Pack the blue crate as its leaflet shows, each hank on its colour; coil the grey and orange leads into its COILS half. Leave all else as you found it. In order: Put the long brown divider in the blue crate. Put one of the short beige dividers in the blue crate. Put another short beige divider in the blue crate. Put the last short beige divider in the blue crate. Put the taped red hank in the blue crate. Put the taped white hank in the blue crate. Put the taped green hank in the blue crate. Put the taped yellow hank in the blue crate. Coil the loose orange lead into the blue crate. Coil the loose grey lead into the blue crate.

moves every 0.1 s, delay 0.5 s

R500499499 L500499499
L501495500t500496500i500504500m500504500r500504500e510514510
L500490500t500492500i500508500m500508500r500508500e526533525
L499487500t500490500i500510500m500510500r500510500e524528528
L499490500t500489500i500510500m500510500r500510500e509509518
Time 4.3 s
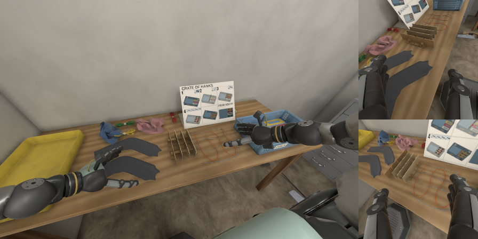C540 R563607341442563552571507570126t500425645i523574647m500574647r477574647e599491275 L445615309553558562562523425126t500576645i523426647m500426647r477426647e367607214

Lt500491500i500510500m500510500r500510500
Lt500492500i500511500m500511500r500511500
L500499499t500494500i500511500m500511500r500511500
L500499499t500494500i500511500m500511500r500511500
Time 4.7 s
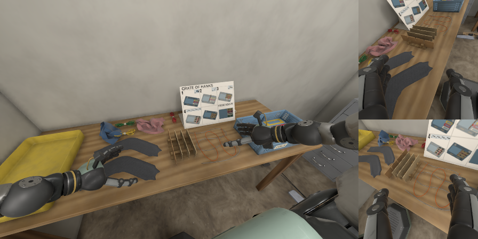C540 R563607341442563552571507570126t500425645i523574647m500574647r477574647e599490275 L445612309553558562562522425120t500570645i523432647m500432647r477432647e372614219

Lt500494500i500511500m500511500r500511500
Lt500493499i500511500m500511500r500511500
Lt500491499i500512500m500512500r500512500
L500499498500501500500t500490500i500512500m500512500r500512500
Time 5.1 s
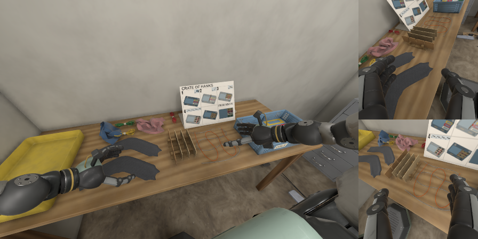C540 R563606341442563552571507570126t500425645i523574647m500574647r477574647e599490275 L444610309553559562562522425097t500560646i523445647m500445647r477445647e375616223

Lt500490500i500512500m500512500r500512500
L499499499t500490500i500512500m500512500r500512500
Lt500490500i500512500m500512500r500512500
Lt500490500i500512500m500512500r500512500
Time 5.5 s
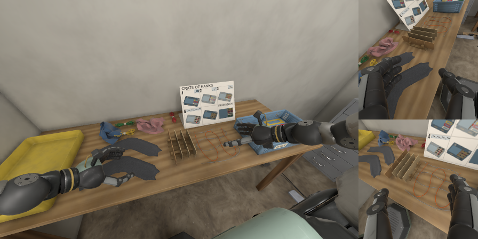C540 R563606341442563552571507570126t500425645i523574647m500574647r477574647e599490275 L444610309553559562562522425077t500553645i523458647m500458647r477458647e374616223

Lt500489500i500506500m500506500r500506500
Lt500488500i500506500m500506500r500506500
Lt500488500i500504500m500504500r500504500
Lt500487500
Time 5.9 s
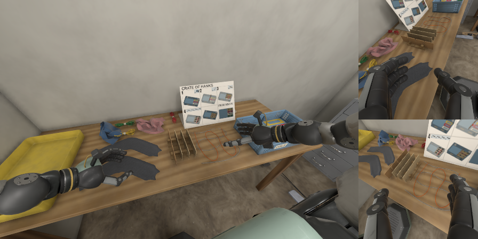C540 R563606341442563552571507570126t500425645i523574647m500574647r477574647e599490275 L444610309553559561562522425053t500542645i523472647m500472647r477472647e374615223

Lt500496499
Lt500492497i500505498m500505498r500505498
Lt500498500i500501500m500501500r500501500
R500497499 L500497499t500496500
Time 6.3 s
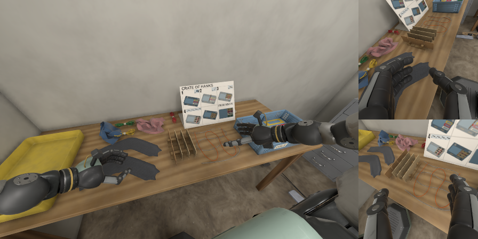C540 R563606341442563552571508570126t500425645i523574647m500574647r477574647e599490275 L444610309553559561562522425032t500531645i523481647m500481647r477481647e374615223

R500493499e501494501 L500493499e501494500
R500488498e501488502 L500488499t500496499i500502499m500502499r500502499e502489499
R500483498e501483502 L500483499t500499501i500499500m500499500r500499500e501483498
R500478499e500480500 L500478499t500499501i500499500m500499500r500499500e499479501
R500473499e497476497 L500473499e498476504
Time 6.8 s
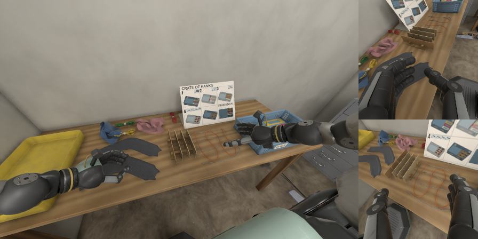C540 R563606341442563552571508570126t500425645i523574647m500574647r477574647e599490275 L444610309553559561562522425017t500521644i523486646m500486646r477486646e374615223

R500474499e497477498 L500474499t500499500e499477503
R500477499e499479500 L500477498e499478501
R500477499e500479500 L500477499e500479500
R500478499e500479501 L500478499e500479500
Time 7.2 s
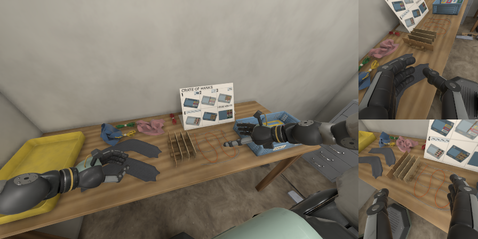C540 R563606341442563552571508570126t500425645i523574647m500574647r477574647e599490275 L444610309553559561562522425015t500518644i523485646m500485646r477485646e374615223

R500479499e500480501 L500479499e500480500
R500480499e501481501 L500480499e501481499
R500479498e501480501 L500479499e501480499
R500478498e500479501 L500478499e501479499
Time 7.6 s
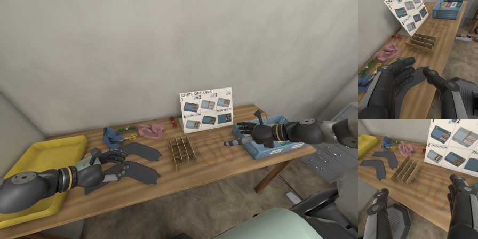C540 R563605341442563552571507570126t500425645i523574647m500574647r477574647e598489274 L444608309553559561562522425016t500518645i523484647m500484647r477484647e374614224

R500478499e500479501 L500478498e500479500
R500479499e500480501 L500479498e500480500
R500479499e500480501 L500479499e500480500
R500479499e500480501 L500479499e500480500
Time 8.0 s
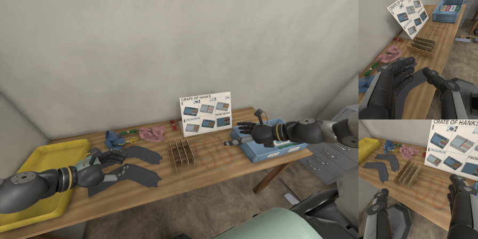C540 R563605341442563552571508570126t500425645i523574647m500574647r477574647e598489274 L444608309553559561562522425016t500518645i523484647m500484647r477484647e374614224

R500478499e500480501 L500478499e501480500
R500478498e500479500 L500478499e500479500
R500479498e501480501 L500480499e500480500
R499481499e502481503 L500481499e502481498
